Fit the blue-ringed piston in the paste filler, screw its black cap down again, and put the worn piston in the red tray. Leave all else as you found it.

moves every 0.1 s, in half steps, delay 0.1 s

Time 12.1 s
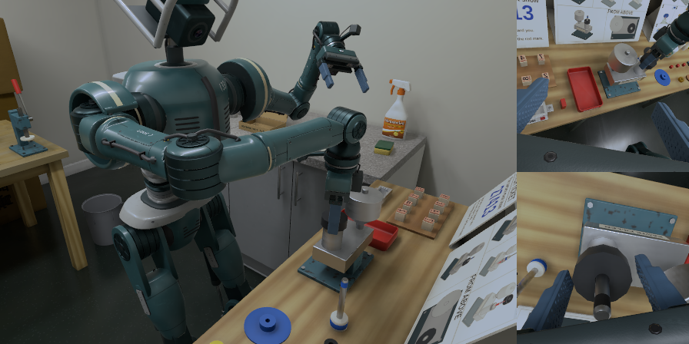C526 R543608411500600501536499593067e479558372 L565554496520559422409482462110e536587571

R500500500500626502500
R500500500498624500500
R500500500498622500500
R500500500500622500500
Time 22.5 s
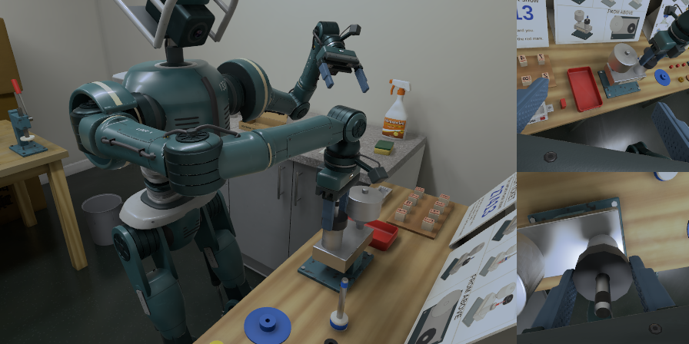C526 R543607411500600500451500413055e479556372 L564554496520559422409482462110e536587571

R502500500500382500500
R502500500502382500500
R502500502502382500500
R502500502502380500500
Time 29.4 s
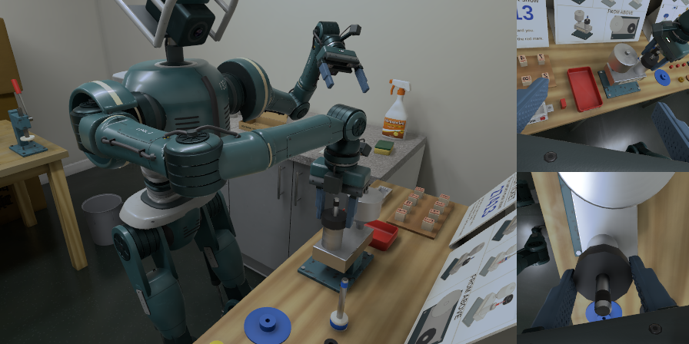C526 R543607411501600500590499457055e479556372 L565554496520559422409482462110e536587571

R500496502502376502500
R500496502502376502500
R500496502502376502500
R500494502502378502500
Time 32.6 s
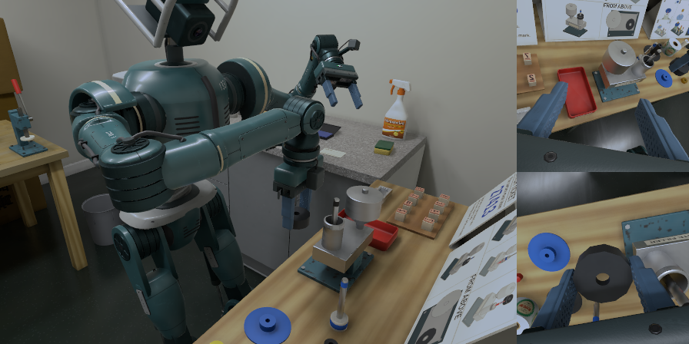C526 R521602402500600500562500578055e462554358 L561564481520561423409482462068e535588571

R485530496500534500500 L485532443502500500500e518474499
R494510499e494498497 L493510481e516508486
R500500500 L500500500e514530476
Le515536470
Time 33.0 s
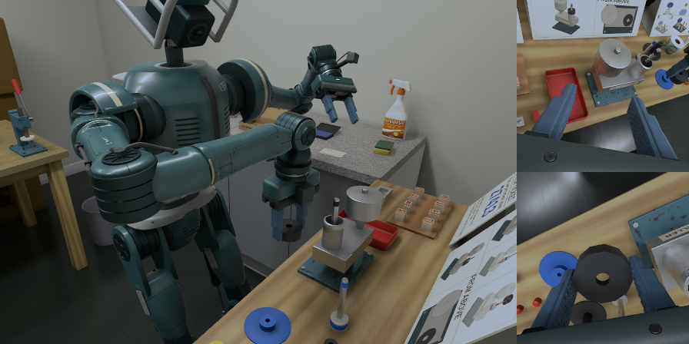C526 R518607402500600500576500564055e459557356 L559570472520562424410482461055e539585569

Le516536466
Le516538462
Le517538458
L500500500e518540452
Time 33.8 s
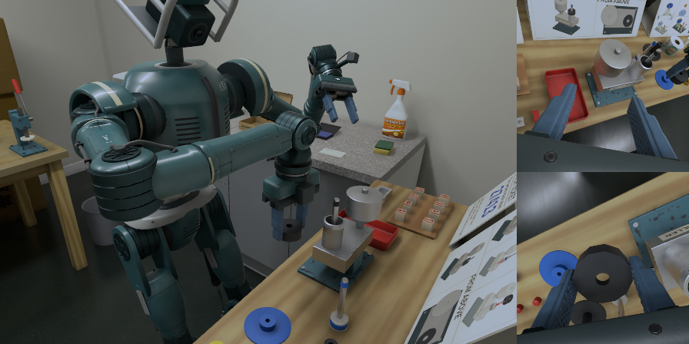C526 R518607401500600500577500564055e459556356 L559570471520562424409482461055e545600553

R481546493500548500500 L478522411508500499500e548446481
R483548491500548500500 L474514409510500500500e560448451
R487542494500544500500 L477506415510500502500e562460419
R486546496500548500500 L476504411514500502500e561472382
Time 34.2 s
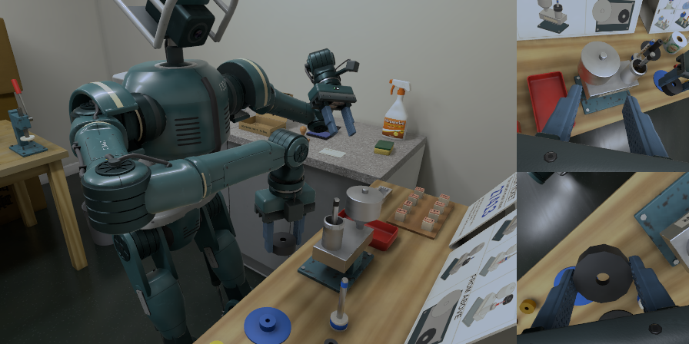C526 R515616400500600500593500537055e456560354 L555573454520567429410485460044e554592547

R490552496500552500500 L469508400518500503500e555468359
R494558497500556500500 L464512395524500502500e545444359
R498560498500556500500 L463520399530500501500e532424374
R498566502500542500500 L464526409534500501500e520416386
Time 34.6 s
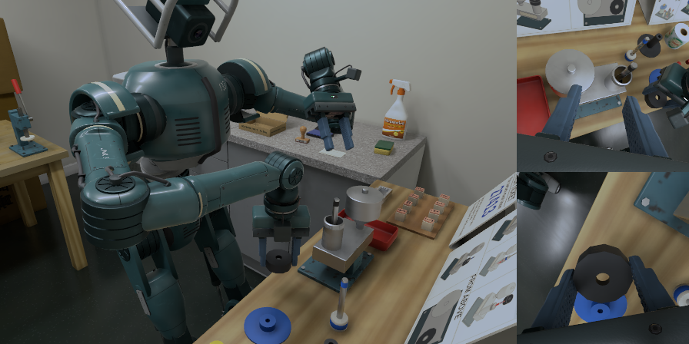C526 R513628399500600501600500499055e454566354 L548575434520577440410490458044e566583520

R498574502500528500500 L465534415536500504500e505416391
R500562500500514500500 L470532434532500505500e497434417
R500540500 L477524454524500504500e493448440
R500520502 L488512476512500502500e495470469
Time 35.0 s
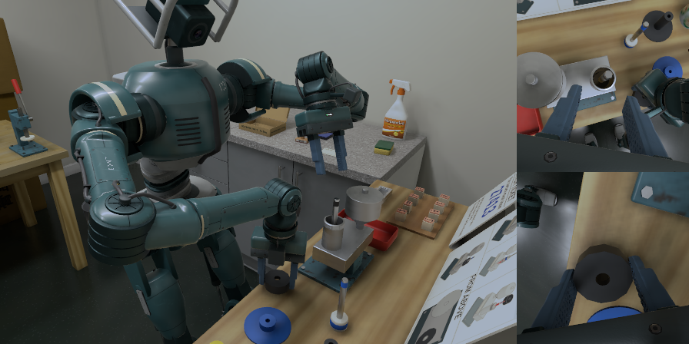C526 R513641399500600501598501481055e454573355 L542582418519590461410499456044e568567498

R500508500498502500523
L500502500
R500504500500498500500
L500500500
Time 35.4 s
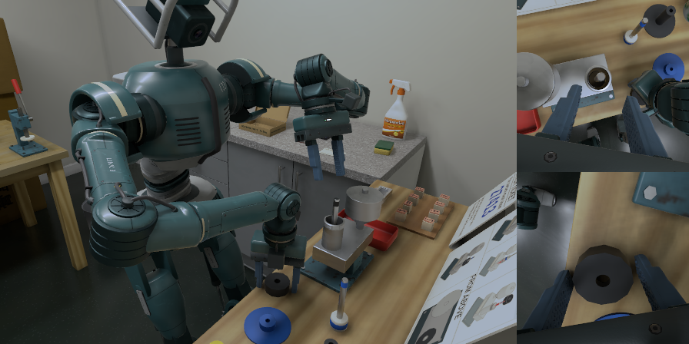C526 R513643400500600500598500481075e454575355 L541583416518591463410500456044e567563494

hold
hold
hold
R500474500
R498450500500502500500
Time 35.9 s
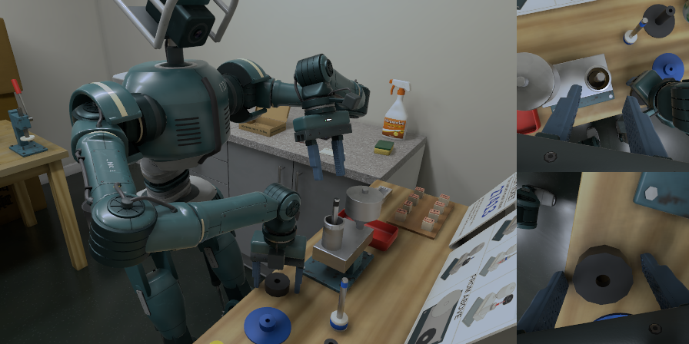C526 R513643400500600500598500481078e454574355 L541583416518591463410500456044e567563494

R488438496503514496500
R475442490505526495500 L500504498
R460456484506538491500 L506522491502500500500
R453470480506548489500 L513542484502500500492
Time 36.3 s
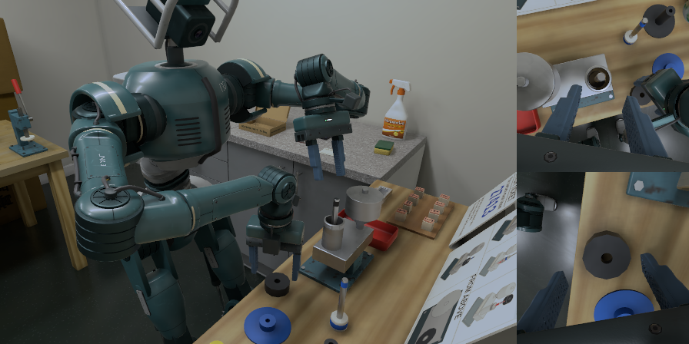C526 R511632399503600502596498472078e450570352 L541583416518591463410500456044e567563494

R449478480508552487500 L515558480502500498500
R449478480508554487500 L516564478502500498492
R451478480508552487500 L511554480
R454478481508548489500 L506540485
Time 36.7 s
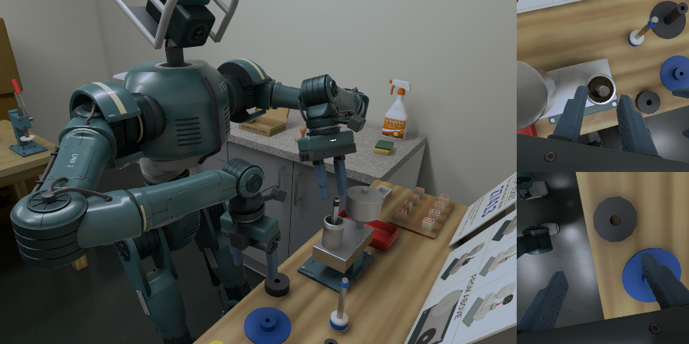C526 R500626394513599504579492439078e433568347 L544594412519592465410501456030e567569494

R462484484506538491500 L503524492
R473490490503526494500 L503510496500500500470
R486494496502514498500
hold
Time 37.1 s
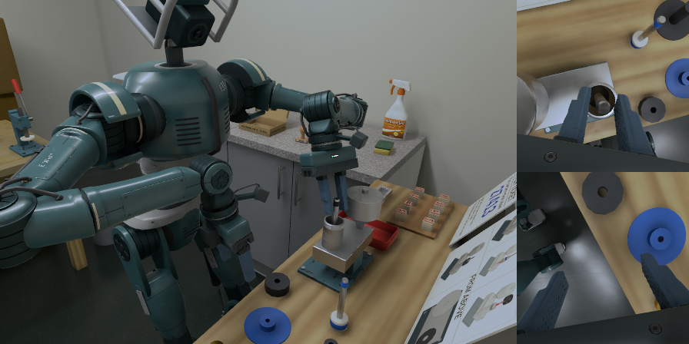C526 R492622391521598503558490419078e419568346 L545600409519592465410501456022e566571493

R500500500
hold
hold
R502476498501510496500 L500478500
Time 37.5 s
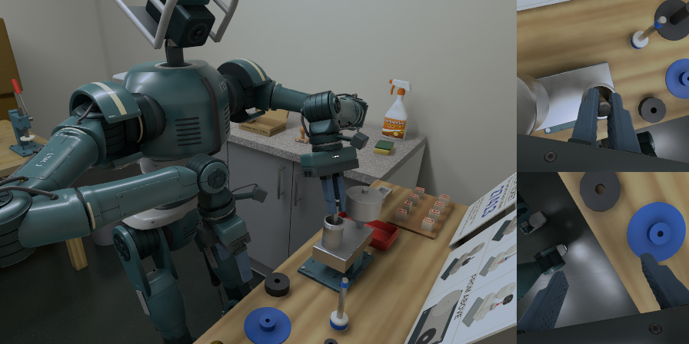C526 R492622391521598503556491418078e418567346 L545600409518592465410501456011e566571493

R509452497503524494496 L500458500
R528436492506538491500e511470498 L500442498
R551434486506546487488 L500438498
R575450475506550487500 L500436498498498500500
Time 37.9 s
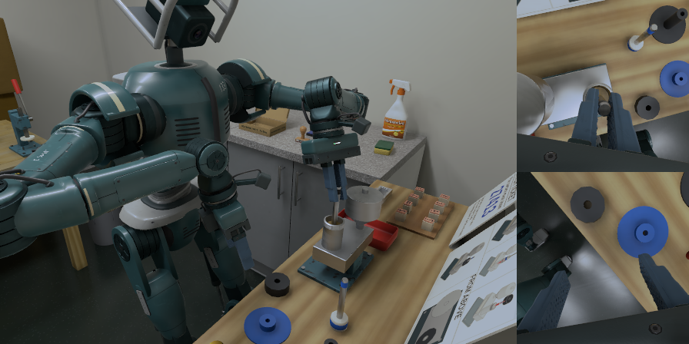C526 R497610389529596500534490406065e420562346 L545589409518592465410501456011e566566491

R594468470508552487491 L502432500498496500500
R606482468508552487500 L512426512500490500500e500434502
R611490465506550487491 L524420526500482500500e504418525
R607494466506548487500 L542434551500478498500e508426554
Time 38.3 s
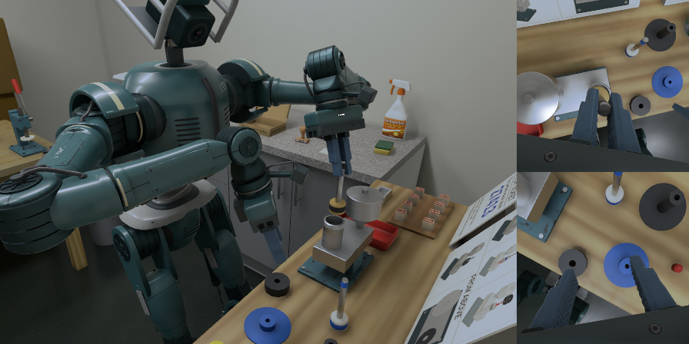C526 R515605383535593495500495400052e431562347 L546576411520592466413501451011e566558490

R598496469504544488496 L555458574500478500500e510450579
R579496474504536490500 L566474583500478500500
R555496483501524492500 L567484586500476500500
R528498490501512496500 L565500585500476500500
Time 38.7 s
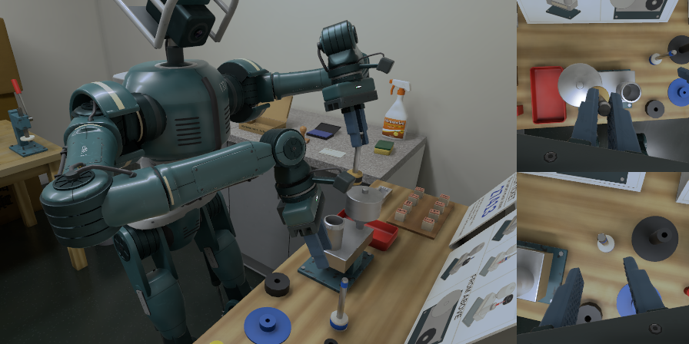C526 R535604377539591487470500405043e447562351 L560567428526592470424501435011e569548509

L561518585500476500500
L558542580500476500500
L557558574500476500500
L552570569500478500500
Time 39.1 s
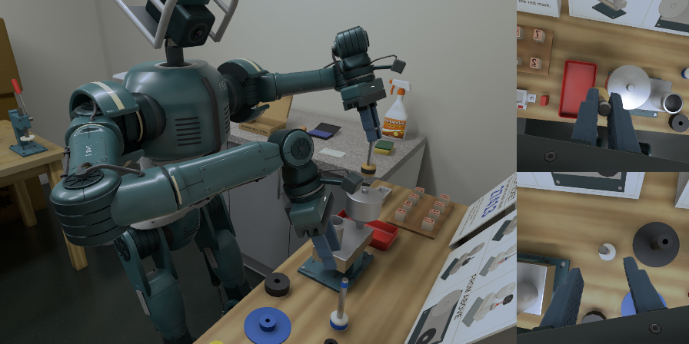C526 R536604377540591487468500405043e448562351 L571573444530591474435500424011e569552523

L548572564500478500500
L545570562500480500500
L541564557502482500500
L532550544502486500500
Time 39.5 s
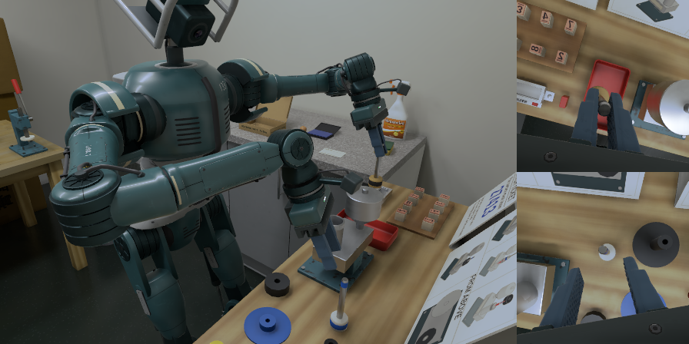C526 R536604377540591487468500405043e448562351 L583589459534592479448500414011e564560542

L522534530500490500500
L510516516500494500500
L503504507
L500500500
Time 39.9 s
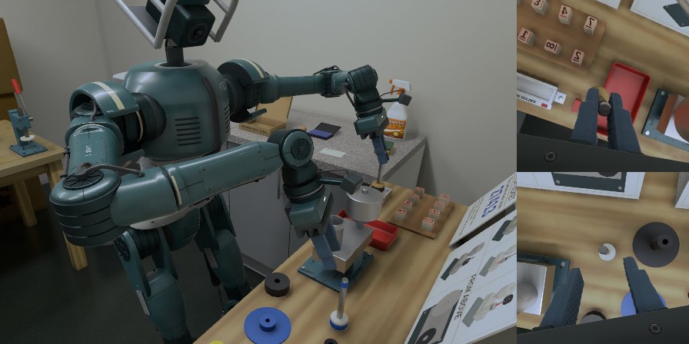C526 R536604377540591487468500405043e448562351 L586594463535592481453500412011e562562546

hold
R502504500
R509522497500500498500
R517544493500500498493
R526560490
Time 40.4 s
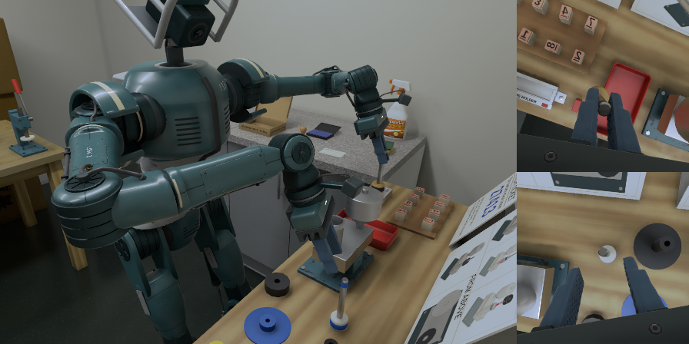C526 R537607376540590487468500405043e448563351 L586594463535592481453500412011e562562546

R528562490500500498486
R523554494
R517542495500500500500
R511522498
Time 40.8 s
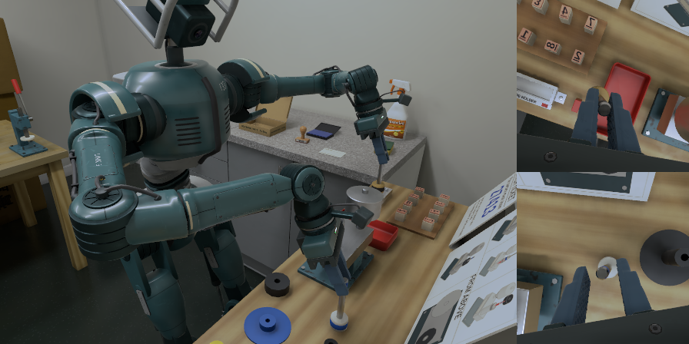C526 R543620374541590487468500405029e451570353 L586594463535592481453500412011e562562546

R504510499500502500470
hold
R500500500500500500500
R500498500500498500500
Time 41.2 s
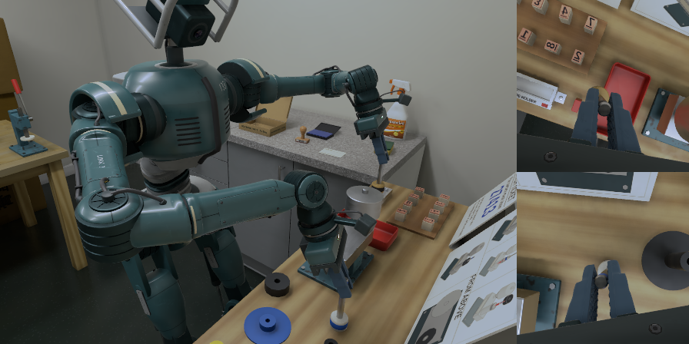C526 R544621374540590487468500405011e452571353 L586594463535592481452500412011e562562546

hold
hold
hold
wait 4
R498478500
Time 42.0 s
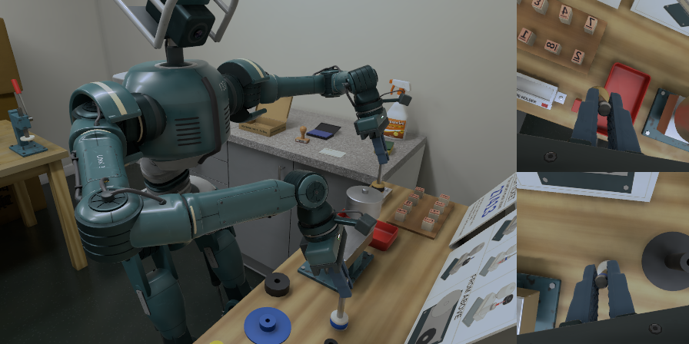C526 R544621374541590487468500405011e452571353 L586594463535592481453500412011e562562546

R498452500
R500426500500498500500
R500410502500496500500
R499400508500492500500
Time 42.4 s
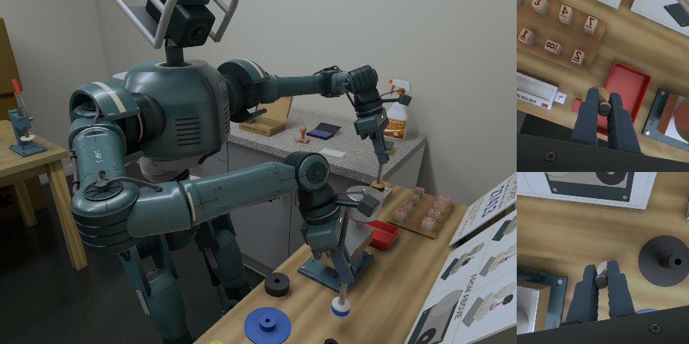C526 R544610374541590487469500405011e452567353 L586594463535592481453500412011e562562546

R495400519500488500500e504448501 Le500500498
R489410541500488500500
R484422562500488500500
R479436578500488500500
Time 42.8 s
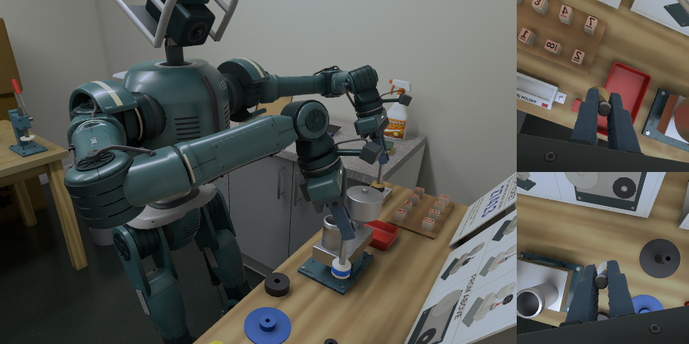C526 R541588382542590491478500402011e454555353 L586594463535592481452500412011e562562546

R478446586500488500500
R476460587500488500500
R477470581500488500500
R482480564502492500500
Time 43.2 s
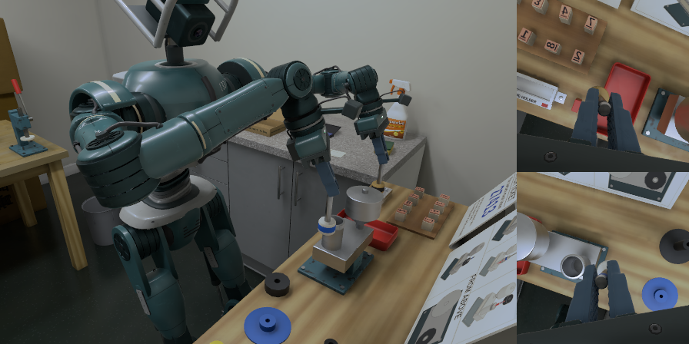C526 R536579400543590494487500401011e458550356 L586594463535592481453500412011e562562546

R489486545502494500500
R494494523
hold
hold
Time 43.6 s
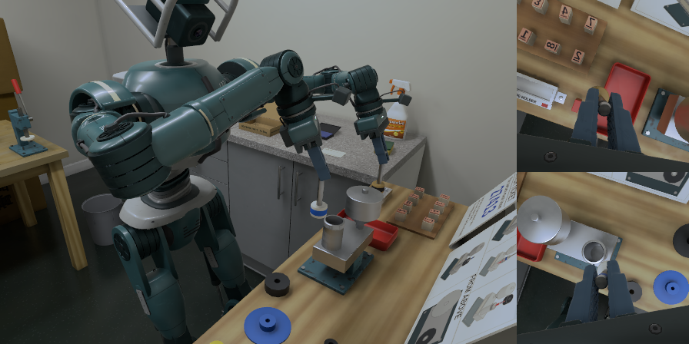C526 R535577406543590496489501401011e460549358 L586594463535592481453500412011e562562546

R500500500
hold
hold
R500500500
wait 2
R519504509
R538506518498500502500
R549510524
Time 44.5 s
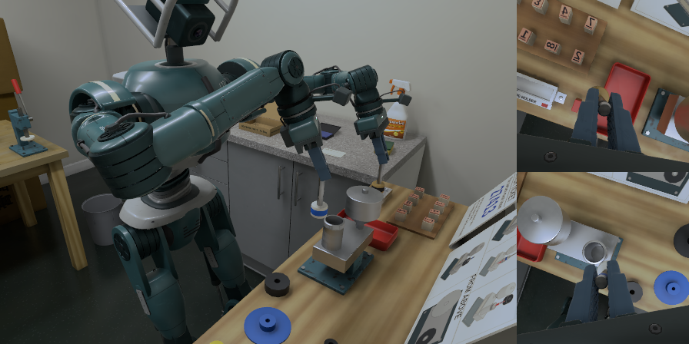C526 R537578407542591496489501401011e464549360 L585594463535592481453500412011e562562546

R545514521
R526520512
R508522503
R500522500
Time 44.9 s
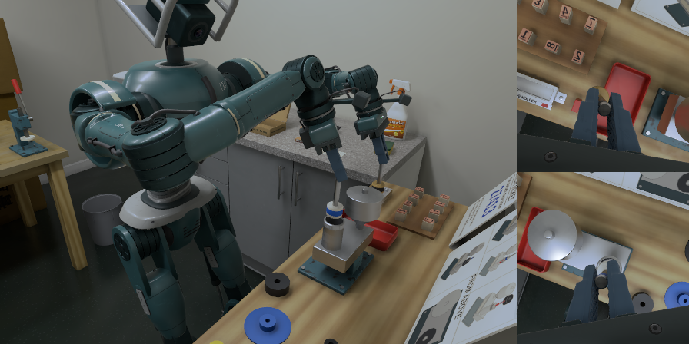C526 R545581411542591495489500401011e469550364 L586594463535592481453500412011e562562546

R498520500
R500524500
R500532500
R498542500
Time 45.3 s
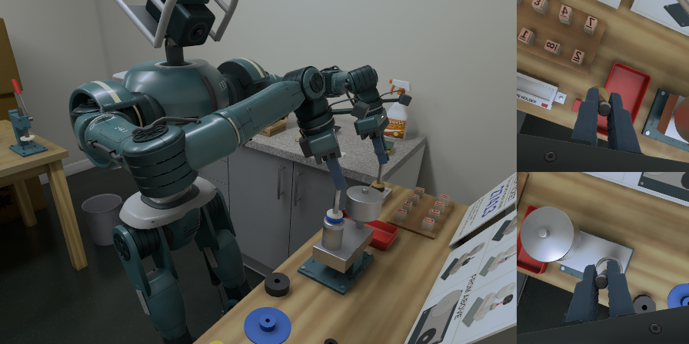C526 R545586411542591495489500401011e469552363 L586594463535592481452500412011e562562546

R498546500
R500546500
R500542500
R498534500
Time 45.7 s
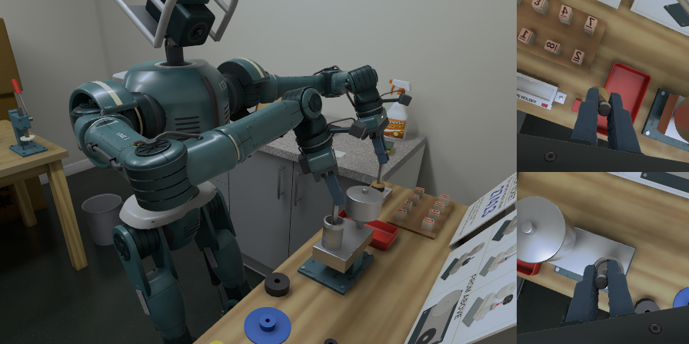C526 R545596411542591495489500401011e468558362 L586594463535592481453500412011e562562546

R498522500
R498512500
hold
R500504500
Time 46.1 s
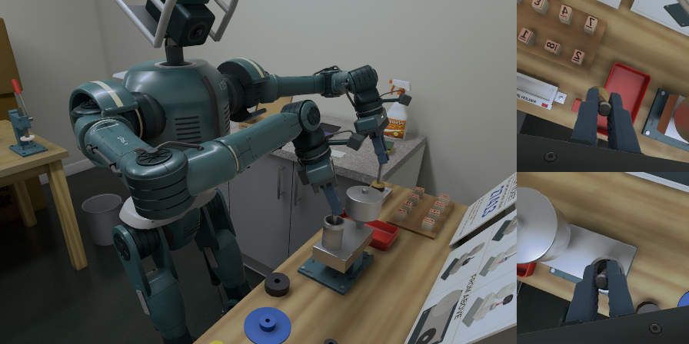C526 R545600411542590495489500401011e468559362 L585594463535592481453500412011e562562546

hold
R500500500500500500500
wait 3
R500502500500500502533
R500504500
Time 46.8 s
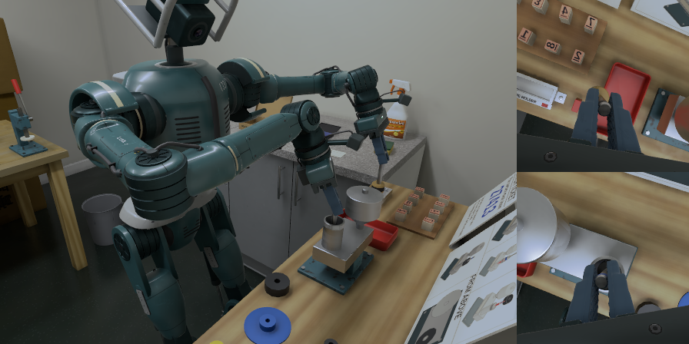C526 R545600411542591495489500401011e468559362 L586594463535592481453500412011e562562546

hold
R500498502
R494476501
R486454502500498500508
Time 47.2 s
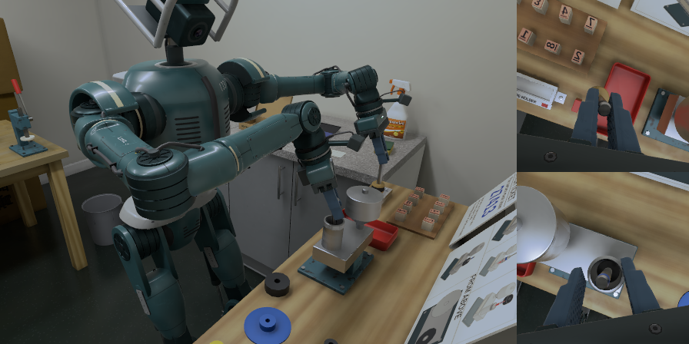C526 R545600411541591495489500401043e468560362 L586594463535592481453500412011e562562546

R472438500497492504500
R460440496497482506506
R453478488494466511500
R452524482492454515507
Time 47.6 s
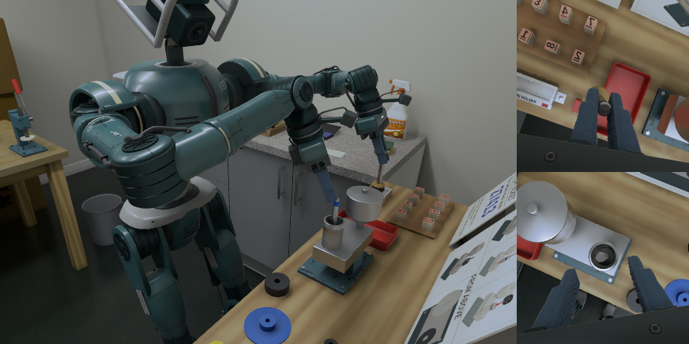C526 R537589410538592498503497400053e463554359 L586594463535592481452500412011e562562546

R453552480491448517500
R453556480491448517506
R451556480491448517500
R453556480491448517506
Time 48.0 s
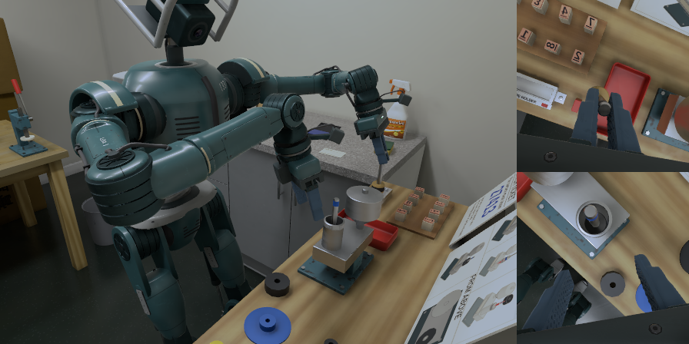C526 R528598406528596504535493407066e458558356 L586594463535592481452500412011e562562546

R453558480491446519500
R454556481489446517504
R458558481489448517500
R466560484489448517500
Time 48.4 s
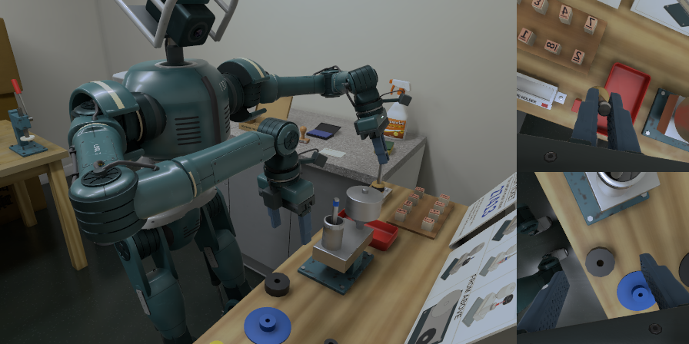C526 R518610402515599505569493428076e453562353 L586594463535592481453500412011e562562546

R476560488491450517500
R483558491492454515500
R489548494494464511500
R494534497495474507503
